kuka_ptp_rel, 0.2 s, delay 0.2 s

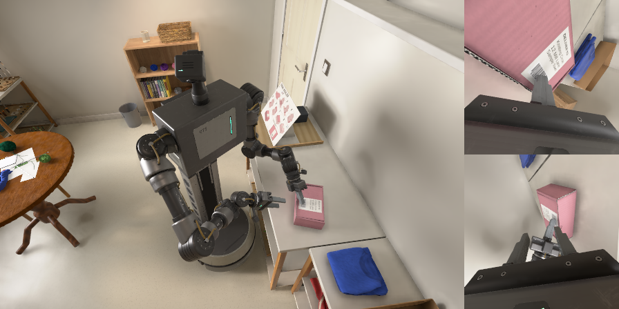R joints 61 13 -123 112 36 -47 -27, 422 114 177, 52 75 -39, -35 -23 -91, 50. L joints -7 3 15 119 -54 -62 -57, 465 255 88, 65 -16 -74, 72 -17 67, 0. Torso joints 842. Base. Camera 737 -404 1127, -54 43 -72, 66 75 -5

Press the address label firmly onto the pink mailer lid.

R: PTP_REL {A1 -0.02, A2 -0.02, A3 0.00, A4 0.05, A5 0.06, A6 -0.06, A7 -0.09}
L: PTP_REL {A1 0.77, A2 2.10, A3 0.75, A4 1.84, A5 -6.94, A6 0.15, A7 8.06}
